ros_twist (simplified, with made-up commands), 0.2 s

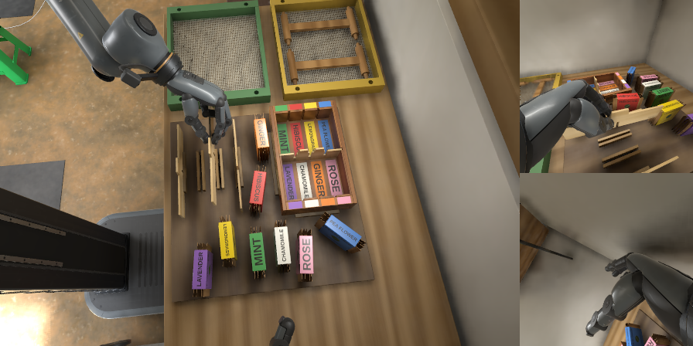R 529 -241 336, 75 66 1, 64 -72 -26, 96, tips 17 -13 122, 29 106 124, 6 107 125, -18 107 121. L 400 144 140, -1 -58 -82, -100 0 1, 0, tips 16 -38 123, 24 -54 124, 6 -55 124, -13 -41 61. Camera 471 -152 722, 3 34 -94, 99 -10 0

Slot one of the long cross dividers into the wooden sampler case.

right_twist: {linear: {x: 0.000, y: 0.000, z: 0.000}, angular: {x: 0.00, y: 0.00, z: 0.00}}
right_gripper: {position: 0.096}
right_thumb: {thumb_x: 0.000, thumb_y: 0.000, thumb_z: 0.000}
right_index: {index_x: 0.000, index_y: 0.000, index_z: 0.000}
right_middle: {middle_x: 0.000, middle_y: 0.000, middle_z: 0.000}
right_ring: {ring_x: 0.000, ring_y: 0.000, ring_z: 0.000}
left_twist: {linear: {x: 0.271, y: 0.002, z: 0.033}, angular: {x: -0.05, y: -0.09, z: 0.04}}
left_gripper: {position: 0.000}
left_thumb: {thumb_x: 0.000, thumb_y: 0.000, thumb_z: 0.000}
left_index: {index_x: 0.000, index_y: 0.000, index_z: 0.000}
left_middle: {middle_x: 0.000, middle_y: 0.000, middle_z: 0.000}
left_ring: {ring_x: 0.000, ring_y: -0.003, ring_z: -0.008}
